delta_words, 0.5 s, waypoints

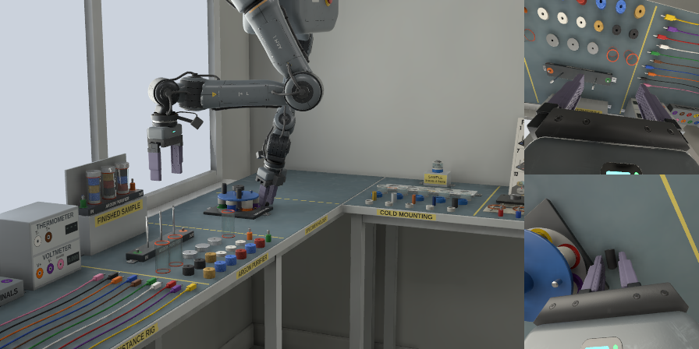R 7 642 2808, -21 95 22, 73 0 68, 27. L -251 416 2158, 0 100 0, -42 0 -91, 94. Base. Camera 662, 0 19 98, 100 1 0

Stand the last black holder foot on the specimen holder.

R right 3 down 2 near 2 tipaway 5 tipleft 5 L right 0 B500500500
